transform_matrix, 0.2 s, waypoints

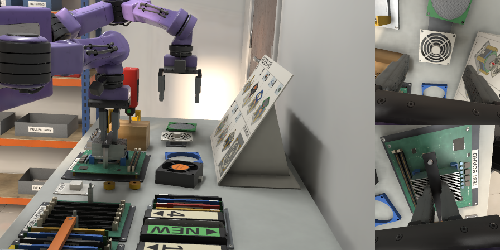R 365 22 81, 0 0 -100, -96 -26 0, 17. L 454 314 135, 0 -1 -100, 97 25 0, 94. Base. Camera 869 -1080 415, -26 94 -24, 96 28 4
right matrix: 0.263 -0.965 0.001 0.365 -0.965 -0.263 -0.002 0.022 0.002 0.000 -1.000 0.081; gripper: 0.017
left matrix: -0.254 0.967 0.004 0.454 0.967 0.254 -0.008 0.314 -0.009 0.001 -1.000 0.135; gripper: 0.094
base: 0.000 0.000 0.000

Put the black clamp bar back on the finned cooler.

right matrix: 0.263 -0.965 0.001 0.365 -0.965 -0.263 -0.003 0.022 0.003 0.000 -1.000 0.080; gripper: 0.030
left matrix: -0.254 0.967 0.003 0.454 0.967 0.254 -0.006 0.315 -0.007 0.001 -1.000 0.135
